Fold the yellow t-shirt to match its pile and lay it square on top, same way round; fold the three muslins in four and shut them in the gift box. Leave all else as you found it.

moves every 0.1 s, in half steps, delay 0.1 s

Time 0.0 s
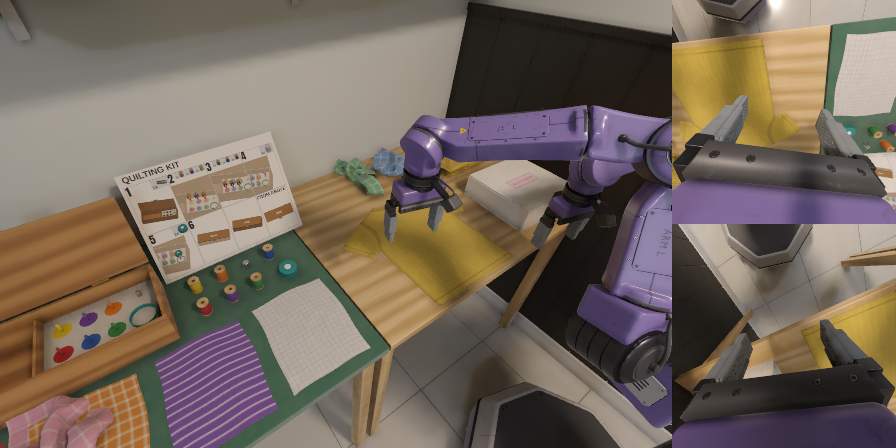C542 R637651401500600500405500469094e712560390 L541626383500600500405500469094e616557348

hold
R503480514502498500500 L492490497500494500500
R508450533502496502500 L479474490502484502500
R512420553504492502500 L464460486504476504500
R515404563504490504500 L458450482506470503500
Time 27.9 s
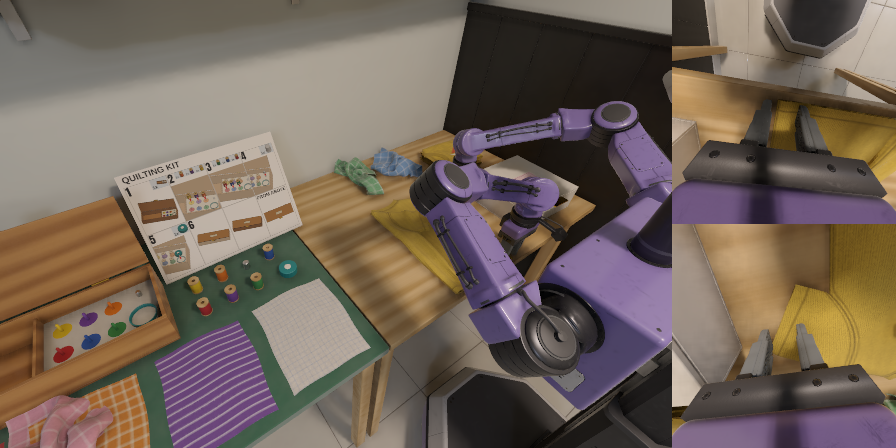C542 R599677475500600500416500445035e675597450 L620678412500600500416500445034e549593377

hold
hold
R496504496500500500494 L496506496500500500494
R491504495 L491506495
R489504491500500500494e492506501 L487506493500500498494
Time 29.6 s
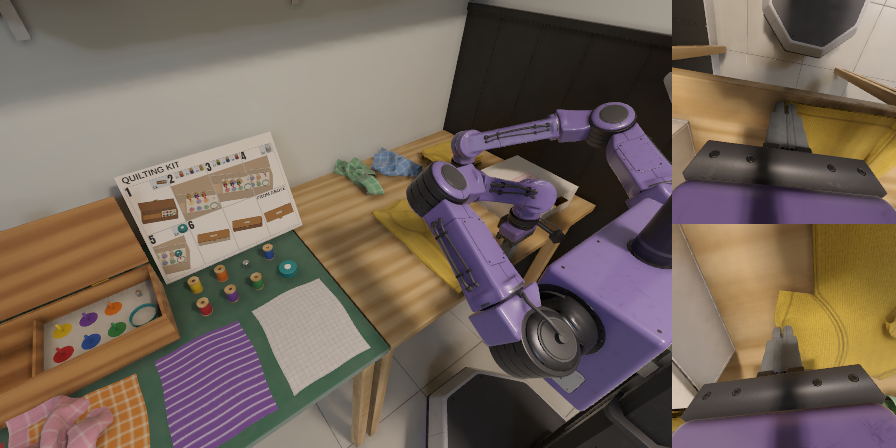C542 R597678474500600500416500445002e673598450 L618678410500600500416500445003e547593375

L500506500500500500504
hold
R500506500500498500504e507520507
Re514542515
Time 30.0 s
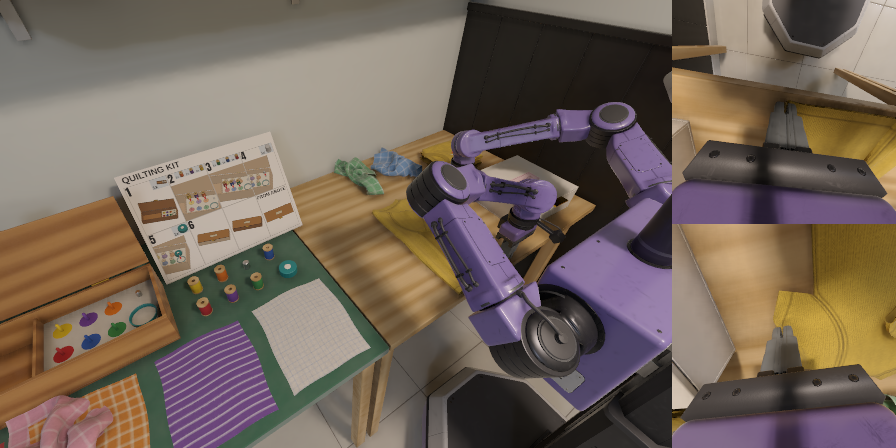C542 R596677474500600500416500446002e673598450 L618678410500600500416500445004e547593376

Re518558518
Re520572520
Re518572516
Re514578515
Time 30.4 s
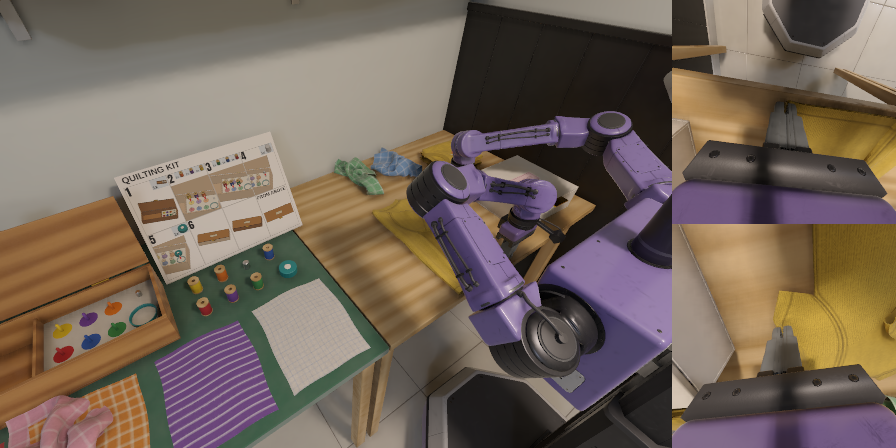C542 R596678474500600500417500445002e676605453 L618678410500600500416500445004e547593376

R500494500502502498500e505562510 L498500500500500498500
R496466496506502495500e496528504 L496488498503500494500
R487438493511502493500 L494478497507500489500
R474416485515500490500 L489468493510500485500e455496473
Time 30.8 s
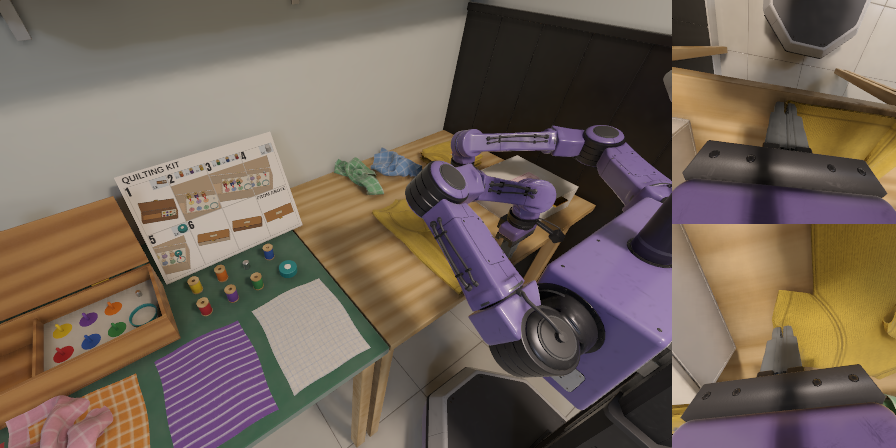C542 R596676474501600501416501445002e678615454 L618677410502600501416502445004e547593375

R463414474517500490500 L487466489510500485500e448500467
R450420465517500490500 L483468488510500483500
R441430460517500490500 L478472486510500485500
R431438453517500490500 L474476483510500485500
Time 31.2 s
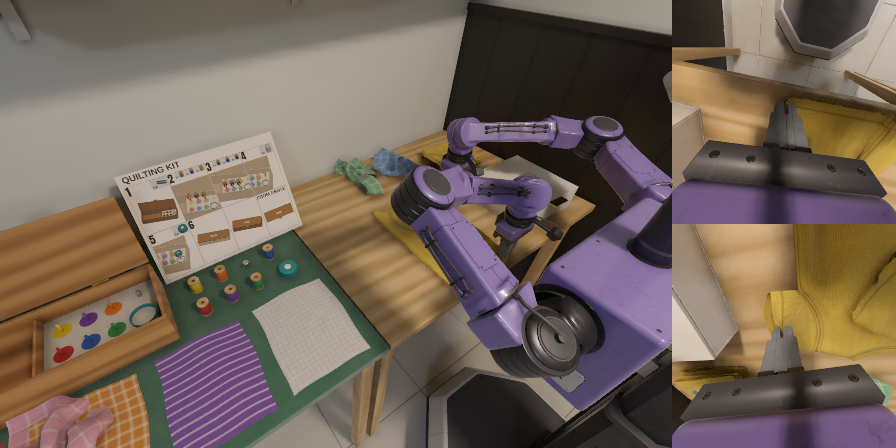C542 R590663470506599510416510446002e672608453 L616672409510599507417512446004e539592371

R422448448517502490500e408456466 L472480481510500485500
R415462443517502490500e399464458 L470484479510500483500
R411476439517502492500e394474453 L468490479510500483500
R409490439517502492500e394484447 L467494477510500483500
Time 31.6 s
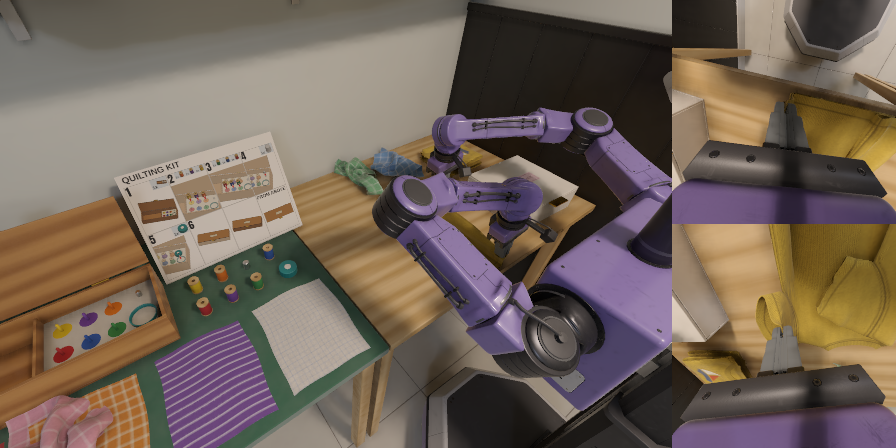C542 R578655462511597519417520448002e658600448 L611669406518598512418522447003e530593363

R409502439517502492500e395494441 L467500477510500485500
R411514441517502492500e392506435 L467504477510500485500
R415526443517502490500e396518431 L470510479510500485500
R424540448517502490500e404528430 L472514483510500483500
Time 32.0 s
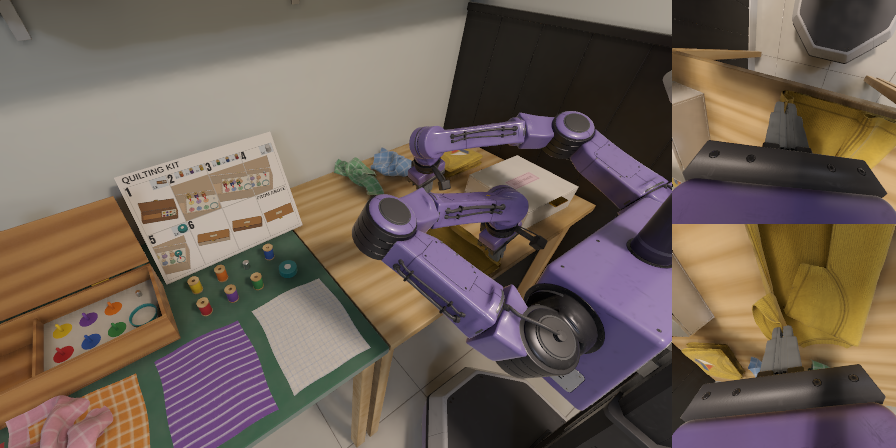C542 R564655452516595528417529451002e641598439 L606669402527595518421532448003e521596355

R433550453517502492500e411542435 L476516484510500483500
R441558460517502492500e425552438 L481520488510500483500
R454566469517502492500 L483522490510500485500
R467572477517504492500 L487526491510500485500
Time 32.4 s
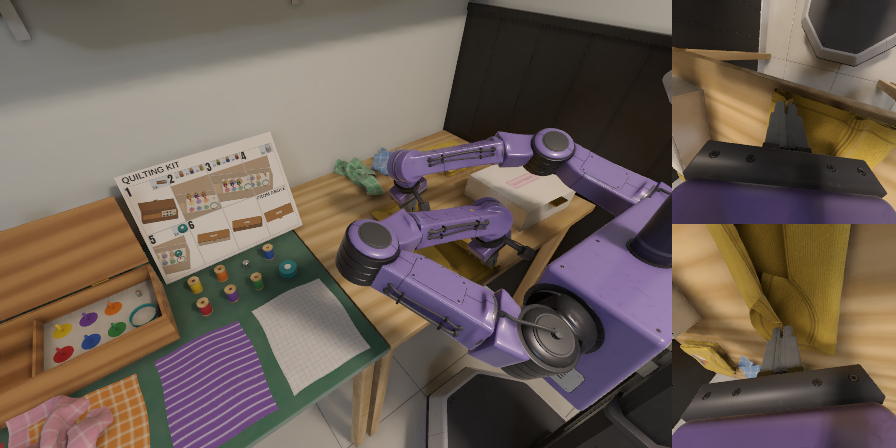C542 R553662445522591536418537456002e627604428 L602671400535591523424542450003e513603346

R478568486517502492500 L491524493509500487500
R489546491
R496524496 L500508498504500496500
L502502500502500498500
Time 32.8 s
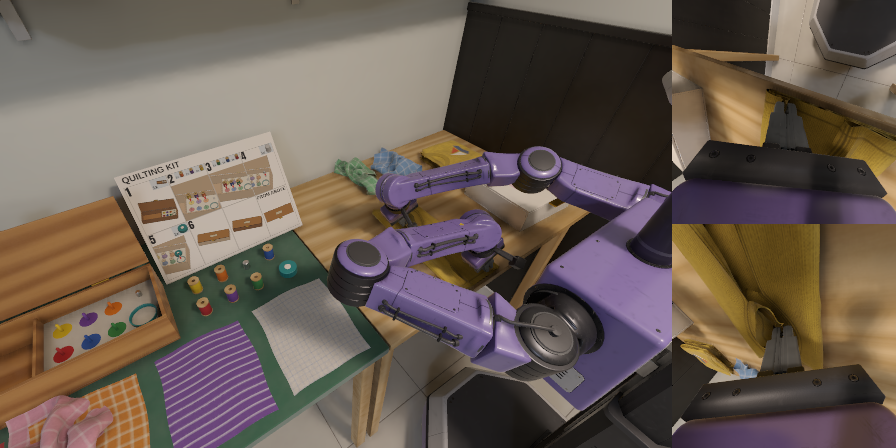C542 R550672443526587543420544460002e619611421 L601674399541587527427549452003e509608340

hold
hold
hold
L491500495
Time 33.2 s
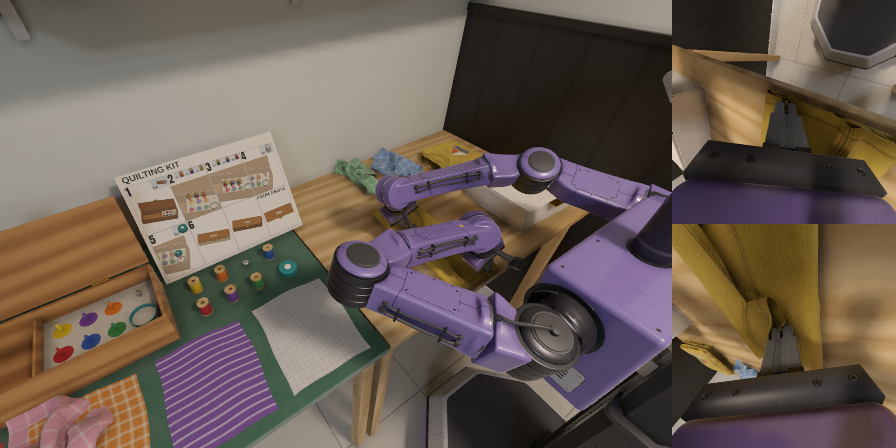C542 R550673443526586543420544460002e619612420 L601675399542587528428550453003e509609340

L485500490
L485500490
L489500493
L496500496
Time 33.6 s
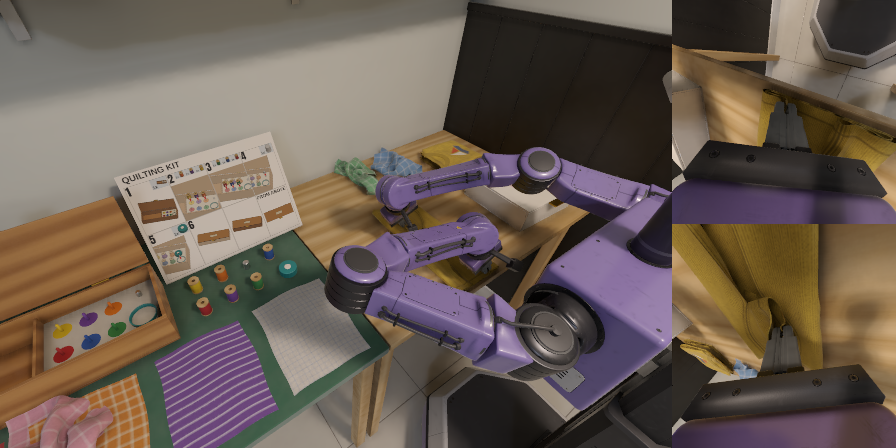C542 R550673443526586543420544460002e619612420 L599675398542587528428550453003e508609337

hold
hold
hold
R500500500500502500516 L500500500500500500514
R500498500 L500498500
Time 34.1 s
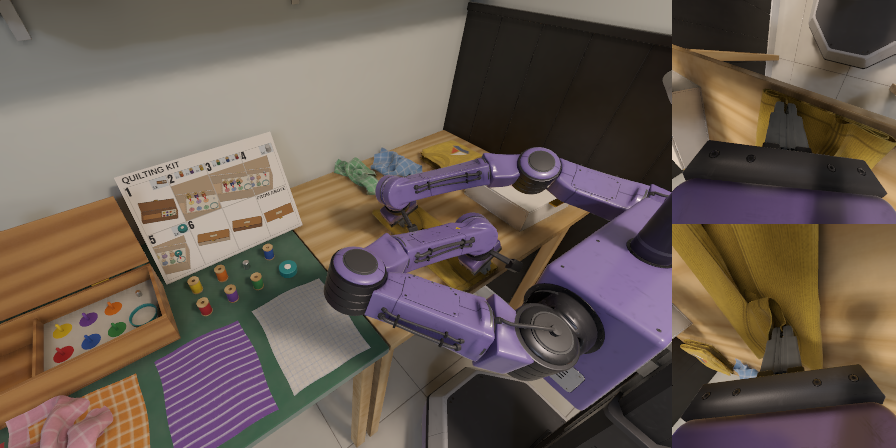C542 R550673443526586543420544460002e619612420 L599675397542587527428550453003e508609336

R498498498 L498498500e498508496
R496498496 L496498496
R487500489496498504500 L485500492496500504500
R476500484493496509500 L476500482493500511500
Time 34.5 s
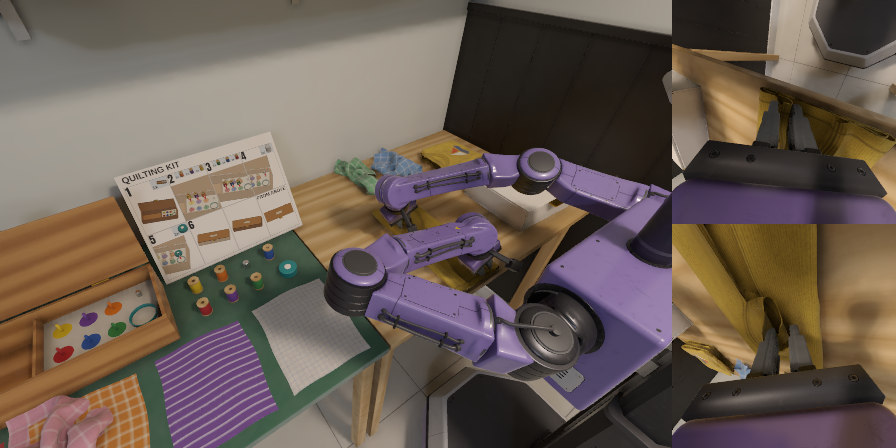C542 R550672442526586543419544461018e618612419 L598674397542587527428550453017e507610335

R468498479491496513500 L465498478488500517500
R465492478490496515500 L463490474484500524500
R467474475486494518500e503492506 L461470476481500528500
R473450475478494518500e516480518 L461446476479500532500
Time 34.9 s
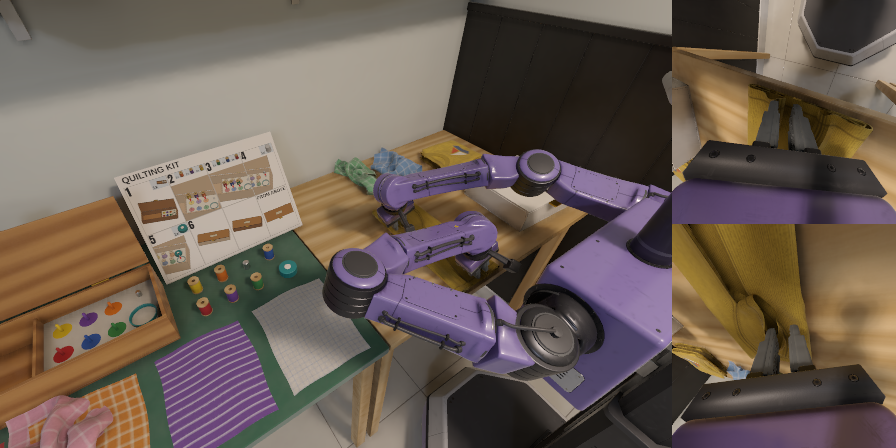C542 R546672440521589540418538458018e617612418 L594674394535591523424542450017e507607334

R496420482470492521500e542458550 L455422477478500537500e526420501
R521400490462494522500e566444571 L447406475476500537500e529418491
R546406499464494518500e581446584 L441408476478500535500e524428481
R559426506467496514500 L439416478481500528500e519442472
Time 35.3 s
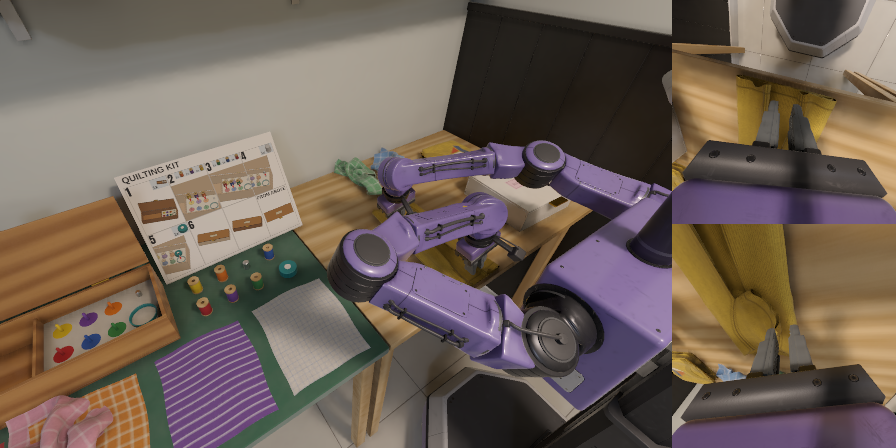C542 R544660437508596525416520449018e625605427 L586662390516598511418519446017e512593333

R566446511473496509500 L439428478482500524500e515454470
R564458513477498507500 L439436478484500522500e513462468
R547472511482498504500 L456454485
R529484507 L475472491
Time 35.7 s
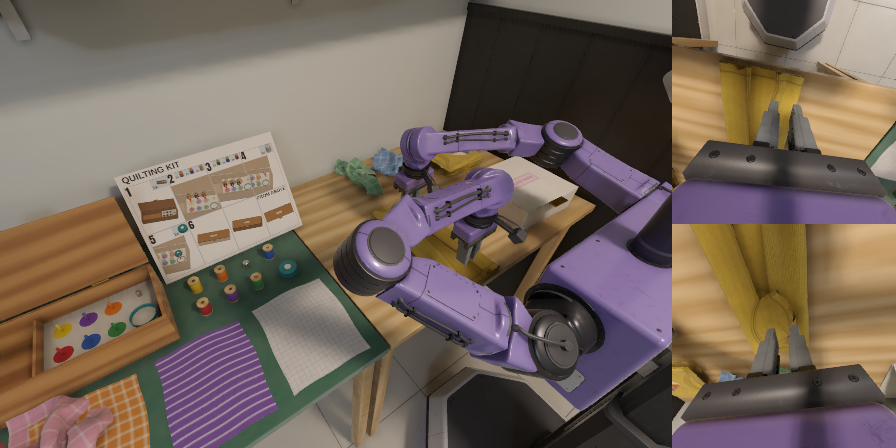C542 R552652438502599512416508446018e635602436 L577652387504600503417505445017e513588329

L490490497496500504500
hold
L498500500
R502500500
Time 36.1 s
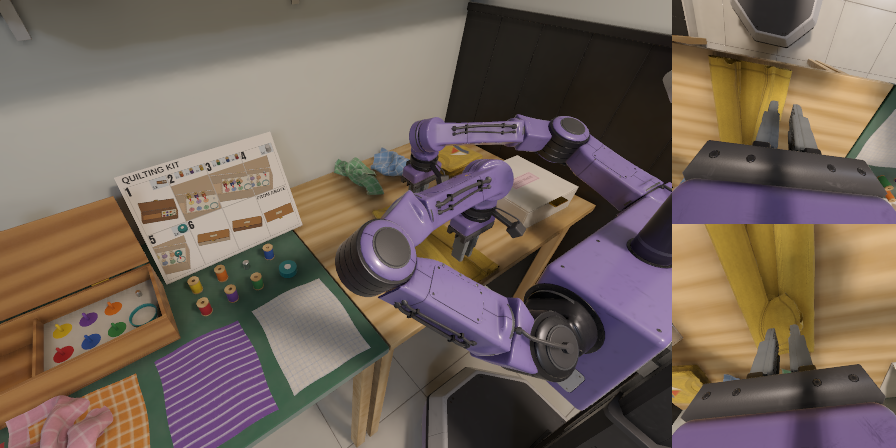C542 R556650439501600507417505445018e639601439 L574649386500600500416500445017e514586328

hold
hold
R507500509498490500532 L508516515500500500540
R512500519496478500500 L515532529500500500540
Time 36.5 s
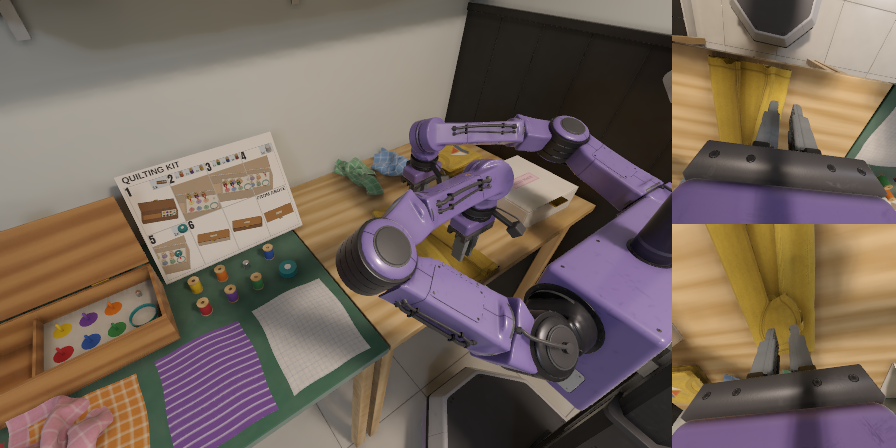C542 R556650439502600507417505445018e639601439 L574649386500600500416500445017e514586328

R519500526496468500500 L521546542500500500540
R523502530494462501500 L523550550500500500536
R523502530494462499500 L523550550e513516565
R523500530494460499500 L523550548e515520565
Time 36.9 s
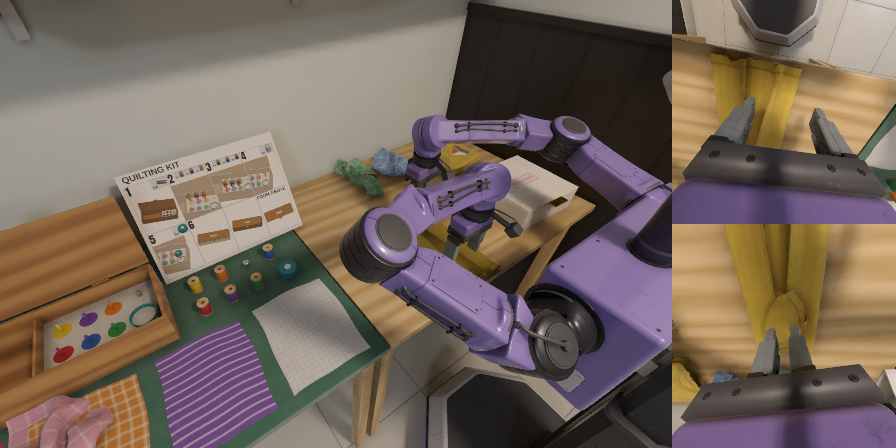C542 R559650442500600505427504432033e643603442 L577655392500600499416500445093e517587338

R521498530494462499500 L525550548e515522563
R523500530496462500500 L525550548e519522562
R523500530496462500500 L525550550
R523500530496462500500e520522516 L523550548
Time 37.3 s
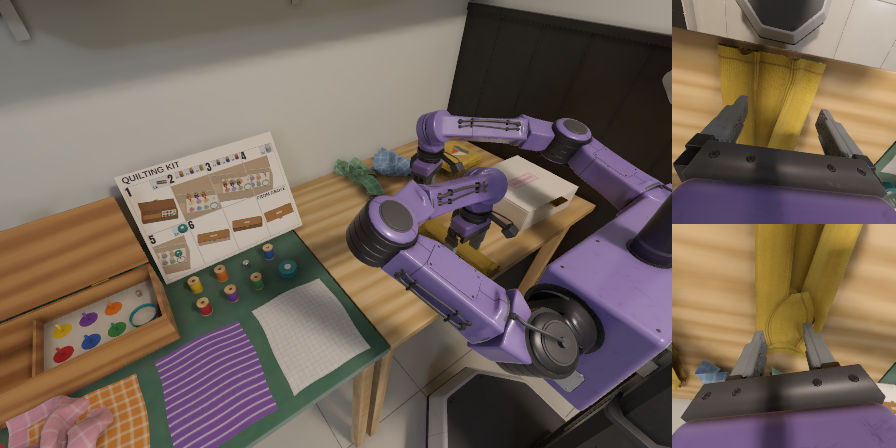C542 R562650447500600502440502420050e645605444 L580662399500600499416500445093e519589345

R523500528496464498500e520524514 L516548535
R521500526498466498500 L508546519
R523500526500468498500 L503542506
R520500522500468500500 L502540500
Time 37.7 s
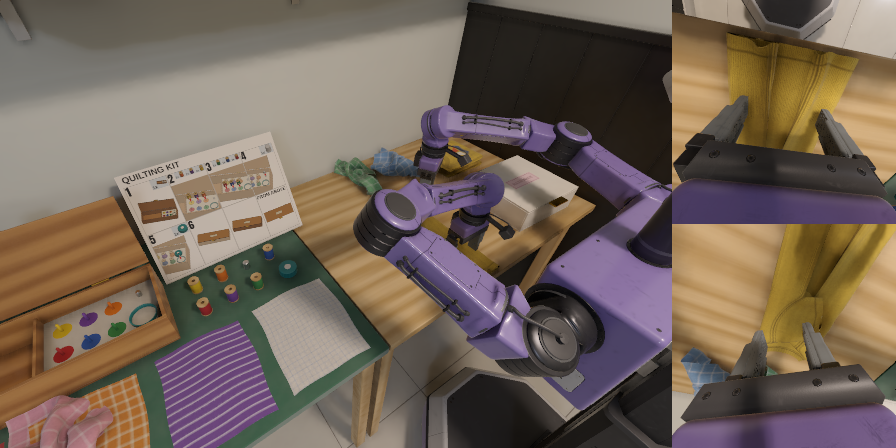C542 R566650451500600500458500409050e648608446 L583670405500600499416499445093e521593353

R518498520500470500500 L502532498
R514500519500474500500 L500524500
R512500517500476500500 L500518500e496514504
R510500515500478500500 L500514500
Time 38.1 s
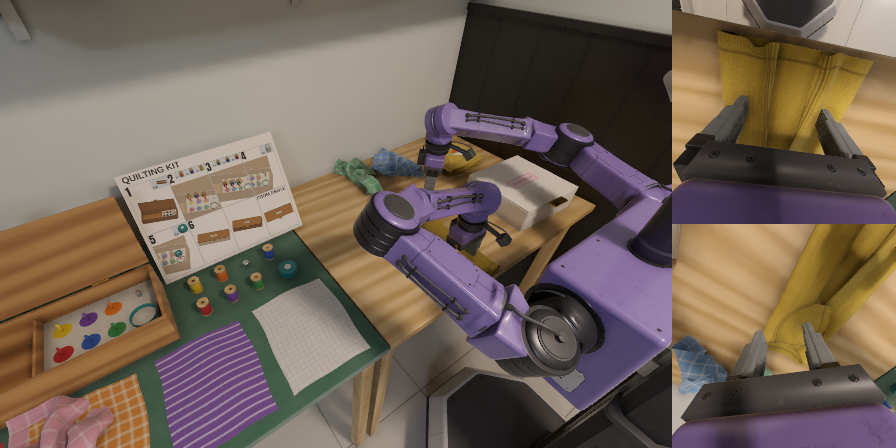C542 R569650454500600500473500404050e651610448 L583676405500600500416500445093e521595355

hold
hold
hold
R500500502
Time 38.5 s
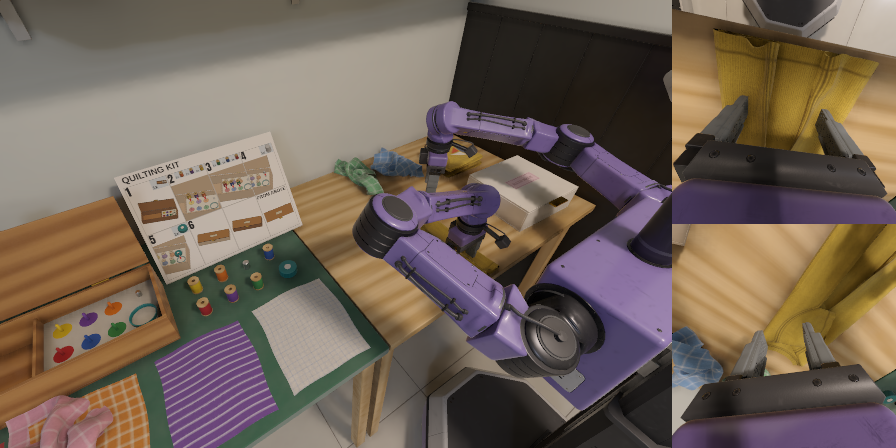C542 R570650456500600500483500402050e652611448 L583677405500600500416500445093e521596355

hold
hold
R500502502500488500500 L505504491
R500502502500476500500 L510504481
R502502504500468500500e498516502 L517504472
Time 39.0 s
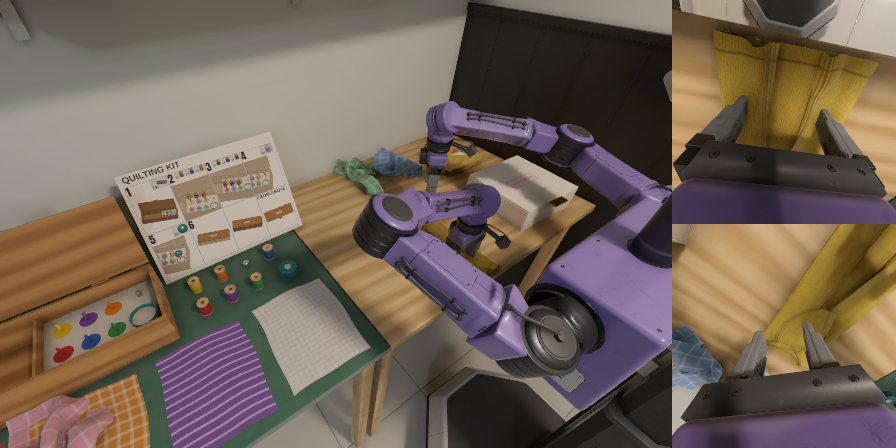C542 R570650457500600500485500401050e652611448 L584677405500600500416500445093e521596355

R502502504500464500500 L519504468
R502504504500464500500 L521504468
R503504506500462500500 L521504470e502498500
R503504506500462500500 L521504468e502498500
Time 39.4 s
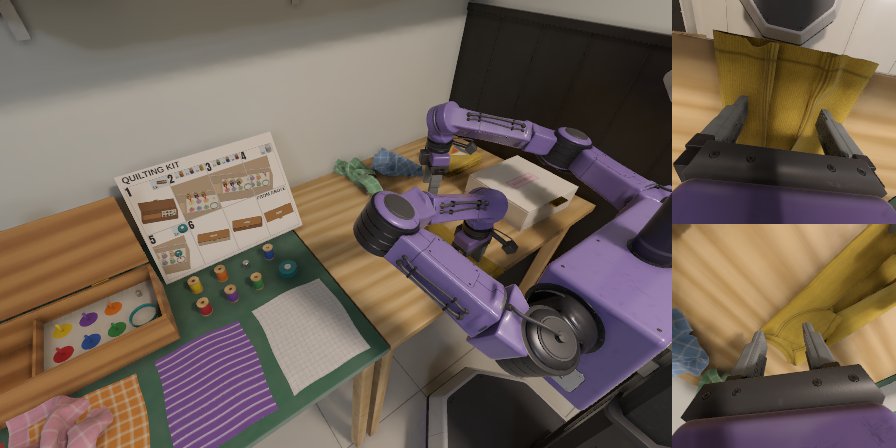C542 R570650457500600500504500400050e652613449 L586677401500600500416500445093e521595355

R502502504500462500500 L521504468e502500502
R502502504500464500500 L521504468
R500502504500464500500 L521504468
R500502504500464500500 L519504468
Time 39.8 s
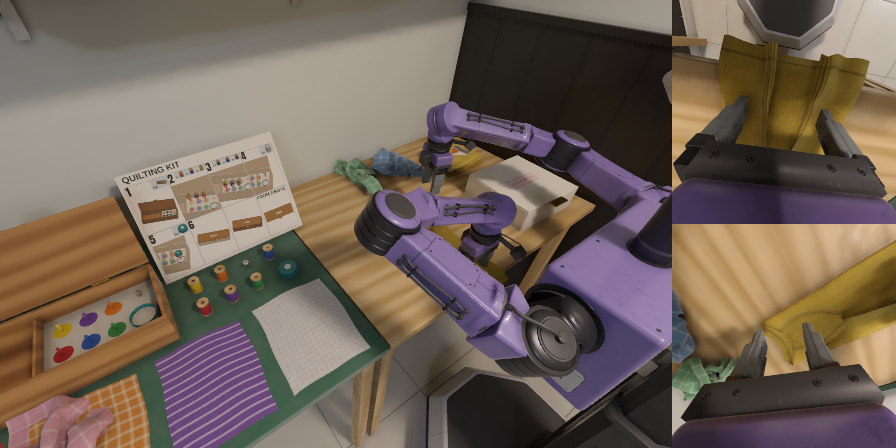C542 R571651458500600500525500403050e652615449 L589677396500600500416500445093e522594355

R502502504500464500500e496516500 L519500470
R502502504502466500500 L512482477
R502500504500470500500 L504460485
R502500504500472500500 L497440492e493474471
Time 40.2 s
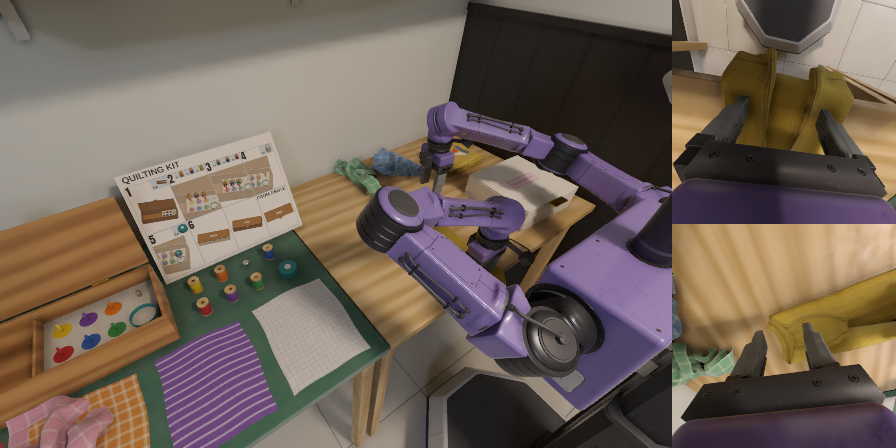C542 R571651459500600500543500410050e651617449 L592676392500600500416500445093e523592355

R502500502500476500500 L494434497e493474469
R502500500500482500500 L494450497
hold
hold
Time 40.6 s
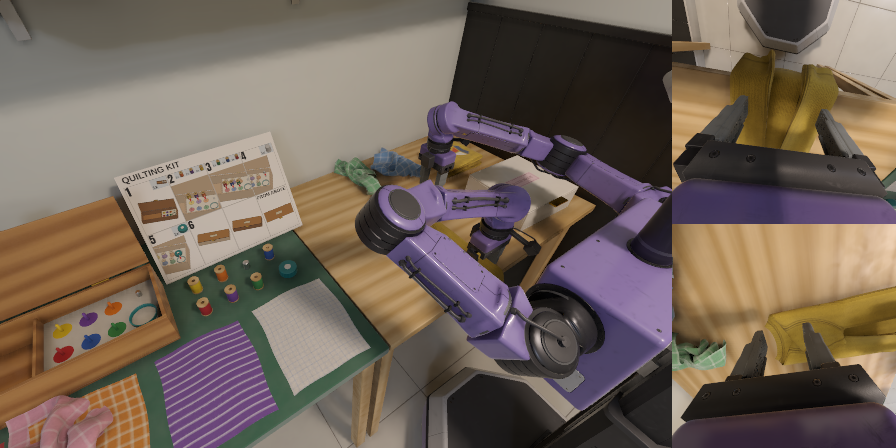C542 R571651459500600500554500416050e651619449 L591667391500600500416500445093e522588350

hold
hold
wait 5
R500502502500500500506 L474486497502512500494
R500506504498500502500 L447472496502526498500
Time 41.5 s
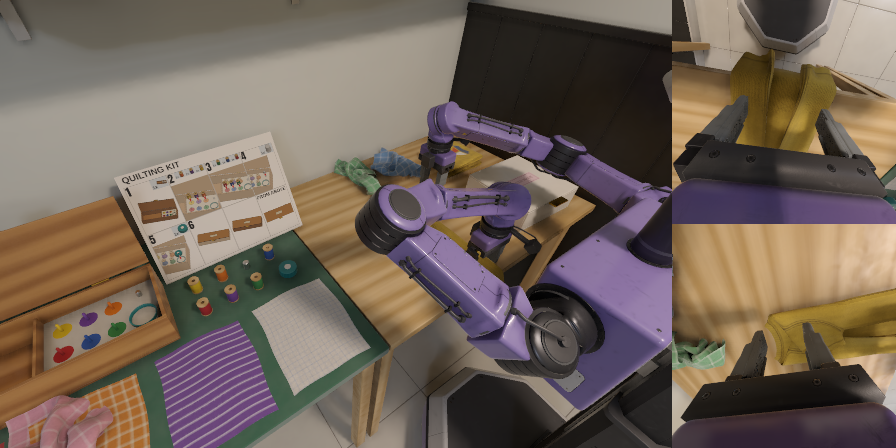C542 R571651459500600500555500416050e651619449 L591666391500600500416500445093e522588350

R500508504 L425460494504536498494e447526421
R498510504496500502500 L419460495504540498500e447532419
R498510502 L419462499504540498494e456534424
R498510504496500502500 L424466504502542498500e463532432
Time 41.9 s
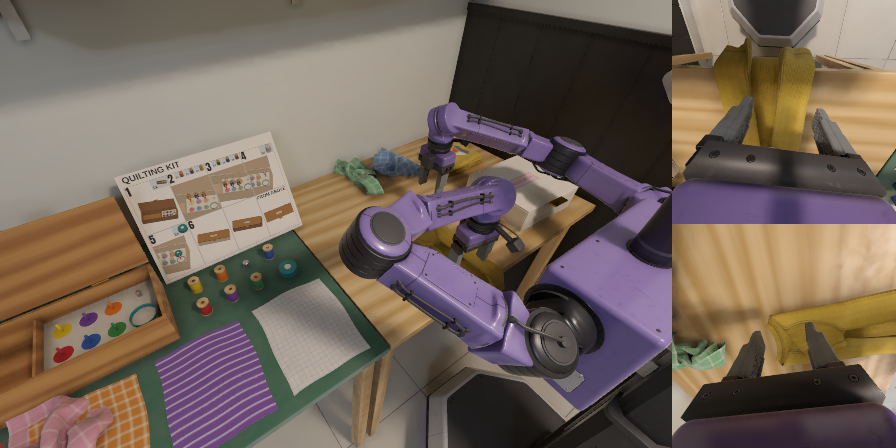C542 R571653460499600498555499416056e652620449 L579660390502600502407503464075e513592337

R498510504496500502500 L427470510502542498494e470532441
R498510504496500502500 L429472514502542498500e475532450
R496512504 L432476519504540498494
R496512504496500502500 L434480523504540498500
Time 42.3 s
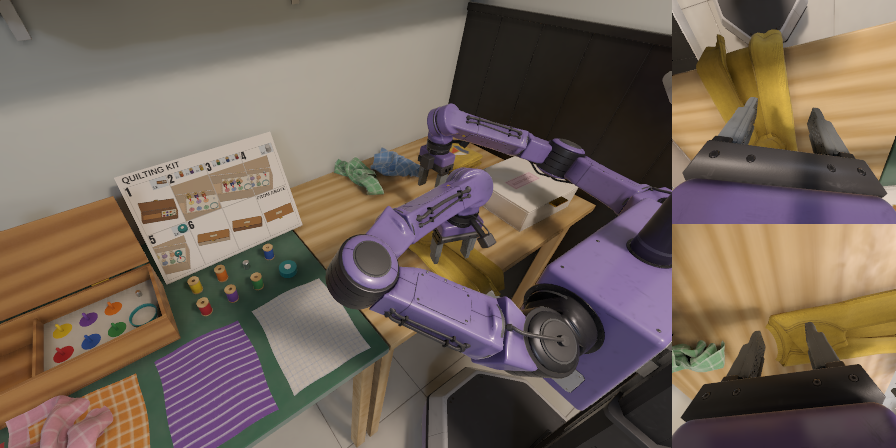C542 R571654460498600496555498416056e652621449 L569656392504600503401504483063e510596330

R496514502 L438484527504540498494
R496512502496500502500 L441488532504540500500
R496512502496500502500 L446490536504540500500
R494512505496500502500 L448494542504540500500
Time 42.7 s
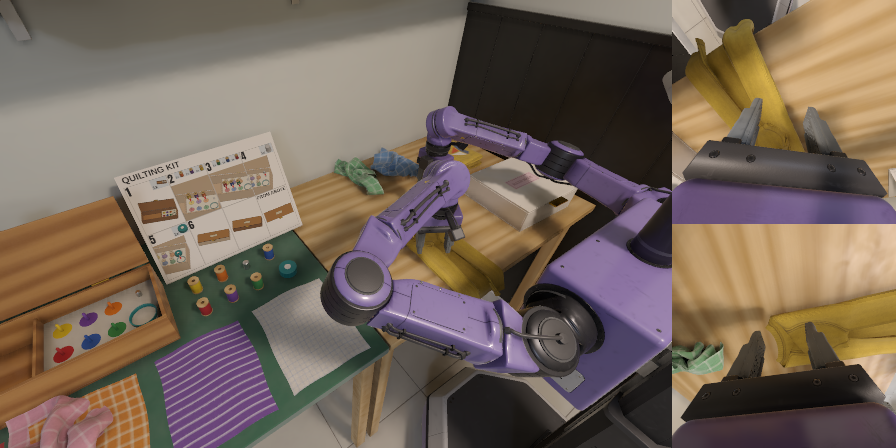C542 R570656461497600495555497416056e652623449 L559653396506600504400506505057e507600325

R494514505496500502500 L451496547504542498500e496524515
R494514503 L455502551504542498500e496526523
R492514503496500502500 L458506557504542498500e499526532
R492514503 L460508561504540498500e502524538
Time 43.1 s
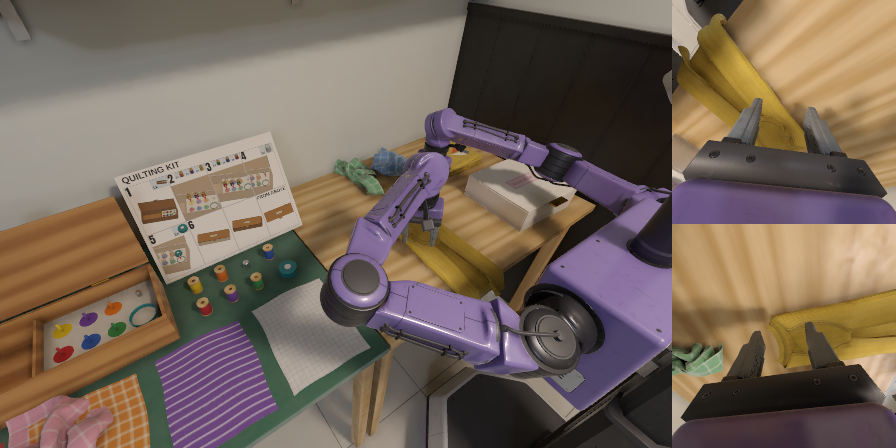C542 R569658461496600493555496417056e651624449 L551653403508600504404507528057e507603327

R492514503496500502500 L465512564504540498500
R492516503 L467514570504540498500
R492516501496498502500 L472520573504540498500
R490516501 L472522579506540497500
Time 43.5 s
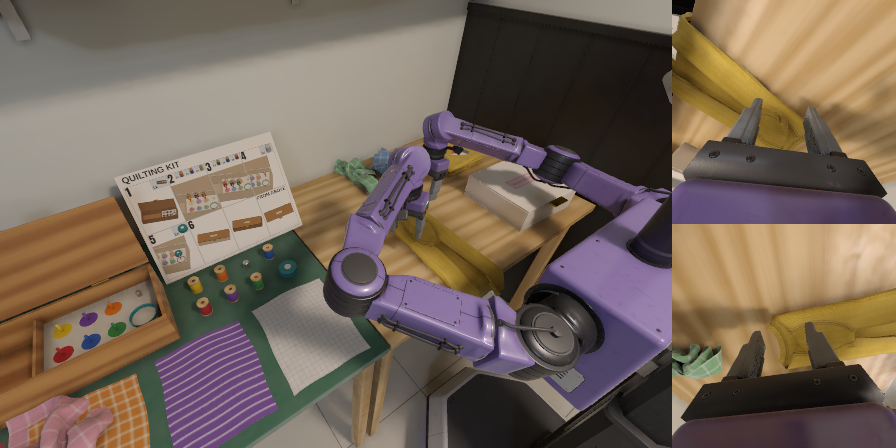C542 R568660462495599491555495417056e651626449 L545654414511599503413508548057e507607333

R490516501496500502500 L477526583506540497500e517532563
R488516501496500502500 L479530589506542497500e524532572
R488516501496500502500 L484534592504542498500e530538577
R488516501496500502500 L486538598504542498500e539538582
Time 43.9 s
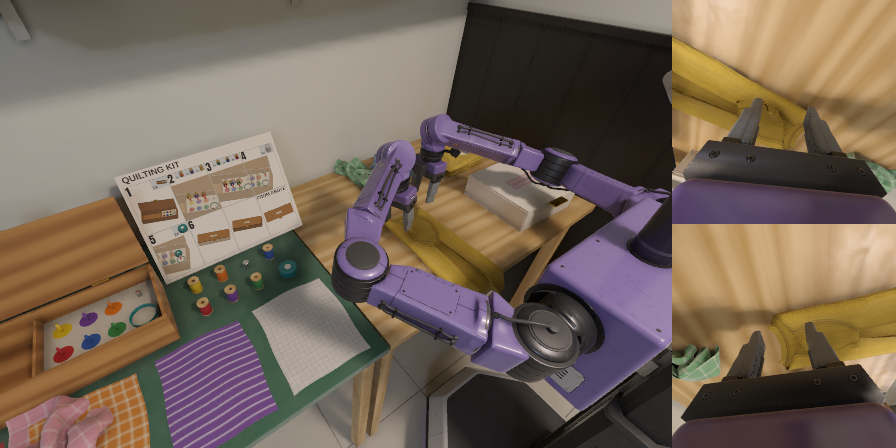C542 R566663462494599489555494417056e649627448 L542659427513599503426508567057e510611343

R488516501496500502500 L489540604506540497500
R488520499e491516493 L493546601506538499500
R492534499e493528493 L496552575504528500500
R496548498498500500500 L499560544
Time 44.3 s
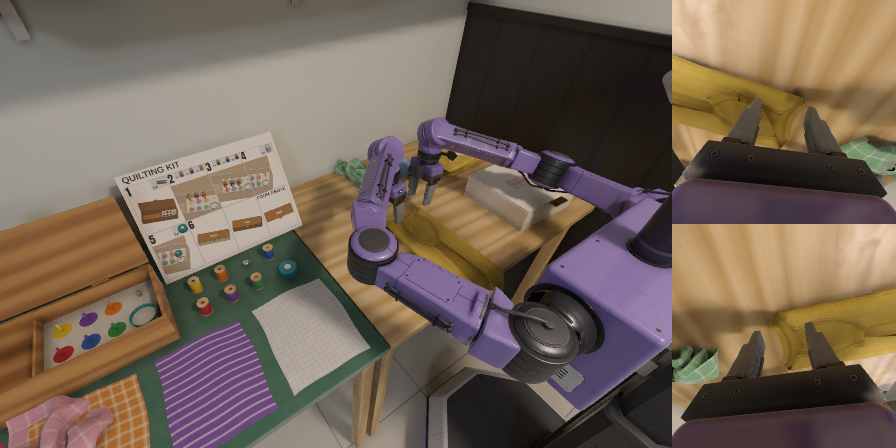C542 R564666462492599487556493417056e648629447 L540665442515599501443508581057e517616357

R500554500 L500560518
R500552500 L500554504
R500544500 L500544500
R500534500 L500534498
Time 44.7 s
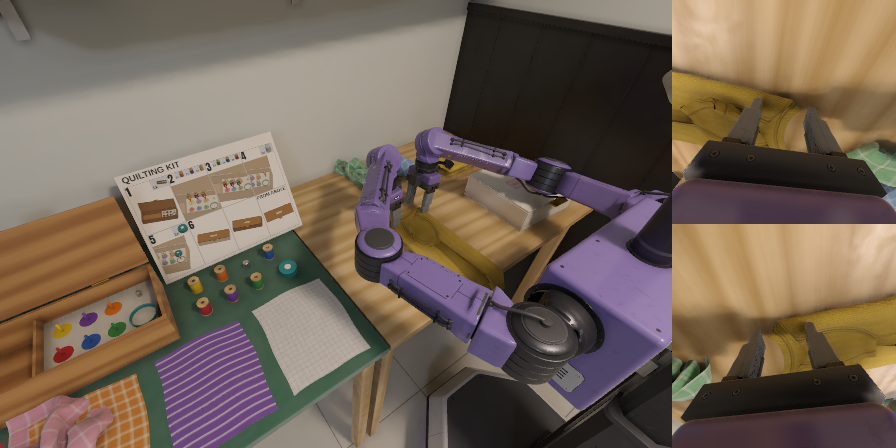C542 R564674462493599486556493417056e648633446 L540674446515599501446508584057e521621362

R500522500 L500522500
hold
hold
hold
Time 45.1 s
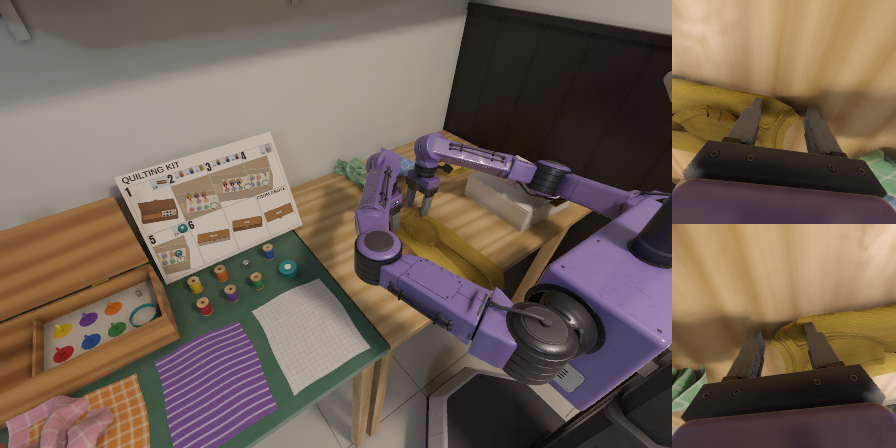C542 R564677462492599486556493417056e648635446 L540677446515599502446507584058e520623362

hold
R503504494502500502494 L504504496502500500494
R507502489 L509504489504500502500e489510487
R510502485502500502494e525510507 L512504483
R512502483e521512506 L512502481502500502494
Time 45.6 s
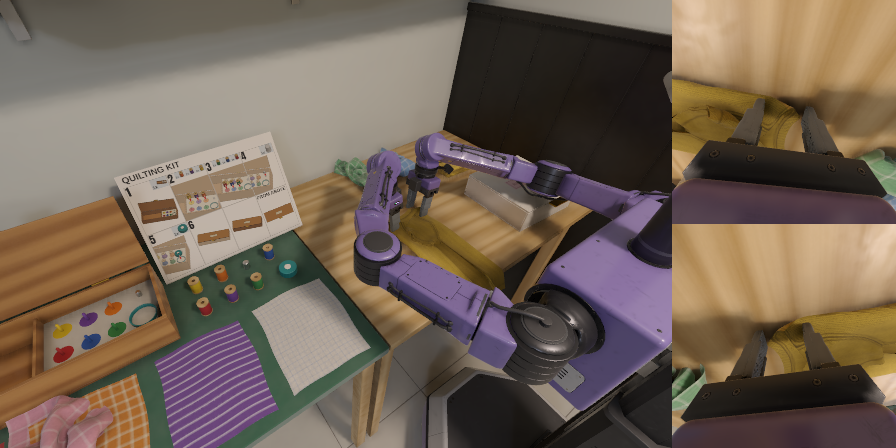C542 R564677462492599487556494417050e649635447 L540677445515599503446506584051e520623361

R510504485500500500494 L508504485500500500500
R507504489500500500500 L507504489500500500494
R503504494500500500494
L502504498500500500494
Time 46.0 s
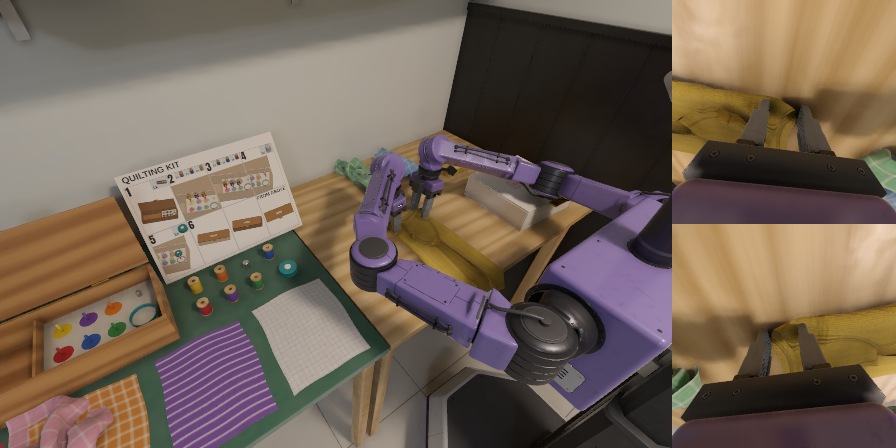C542 R566677459491599488555495417038e651637447 L542677443514599503446505584039e518624359

R500504498500500500494
L500504500500500500494
R500504500500500500494
L498504500500500500494
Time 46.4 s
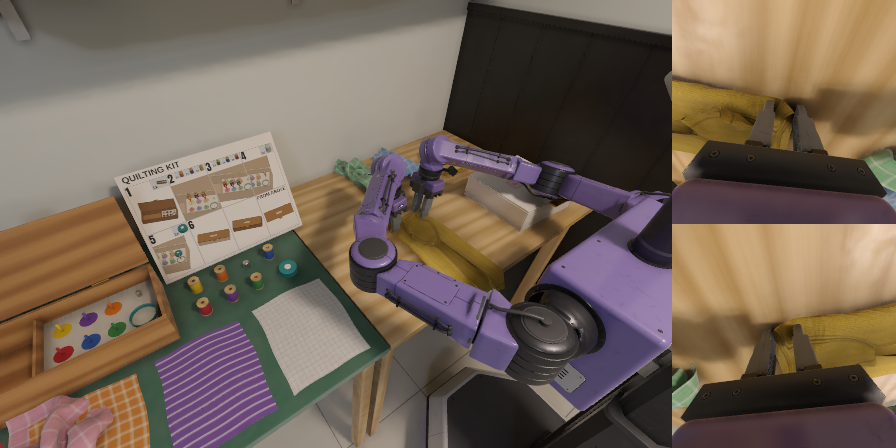C542 R566677459491599488556495417026e652637447 L542677442514599503446505584028e518624358

R500504502500500500494
L498504502500500500494
R498504502500500500495
L500504502500498500494
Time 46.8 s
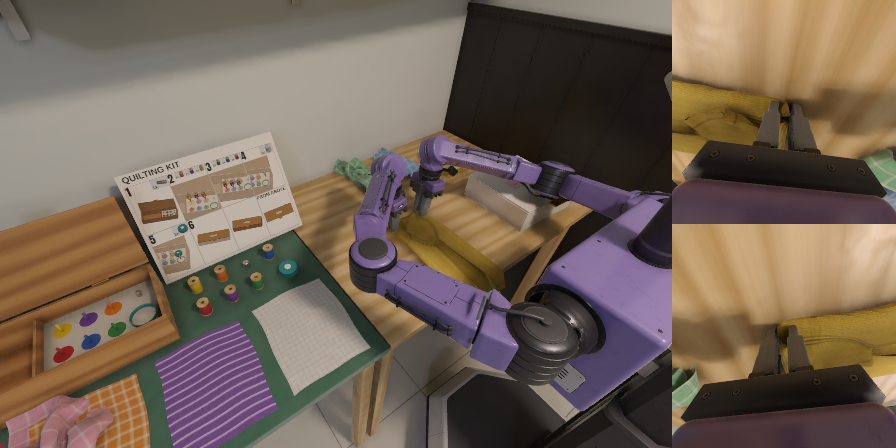C542 R566677458491599488556495417015e652637448 L542677442514599503446505584017e517624358

R498506502500500500497
L500504500500500500497
R500506502500500500497
L498504502500500500497
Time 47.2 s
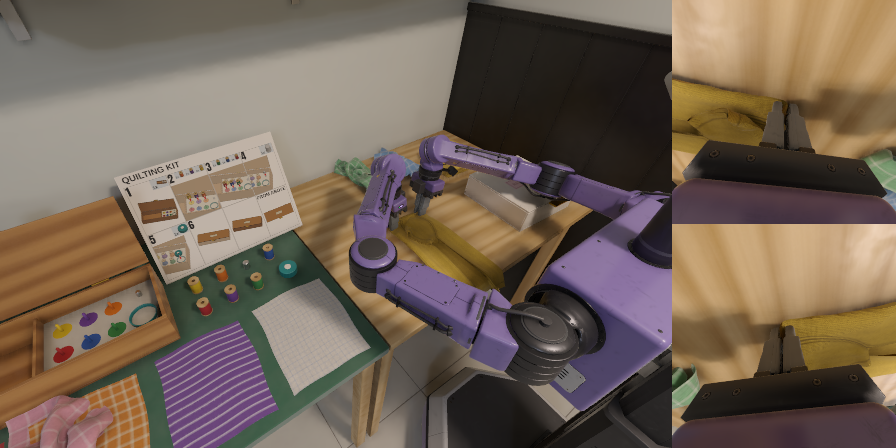C542 R566677458491599488556495417007e652637447 L542677442514599504446505584008e517624358

hold
hold
hold
L500504500498500500497
